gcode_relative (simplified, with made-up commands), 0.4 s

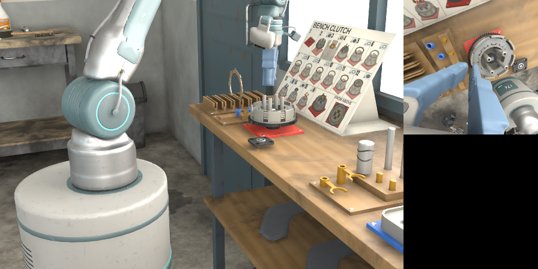R 575 107 118, -8 -5 -100, -73 -68 9, 8. Base. Camera -291 -1059 437, 46 83 -31, 87 -49 -3

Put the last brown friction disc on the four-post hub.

G91 G1 X4.0 Y34.7 Z15.6 A0.0 B-1.1 C-38.5 S9.0
